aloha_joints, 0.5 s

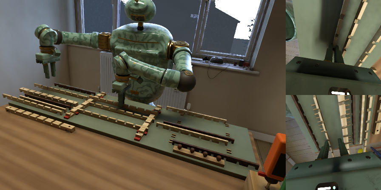R joints 105 71 -79 112 -129 123 -91, 479 -359 904, 0 0 -100, 100 0 0, 30. L joints 90 22 -77 112 123 -126 41, 452 51 826, 0 0 -100, 100 0 0, 7. Torso joints 186. Base. Camera 1196 416 1231, -87 -30 -39, -36 93 8
[1.563, 0.387, -1.352, 1.952, 2.138, -2.202, 0.723, 0.07, 1.824, 1.236, -1.379, 1.961, -2.254, 2.143, -1.583, 0.27, 0.186, 0.000, 0.000, 0.000]

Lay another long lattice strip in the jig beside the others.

[1.516, 0.387, -1.349, 1.946, 2.090, -2.201, 0.708, 0.00, 1.823, 1.235, -1.380, 1.959, -2.254, 2.142, -1.583, 0.27, 0.186, 0.000, 0.000, 0.000]
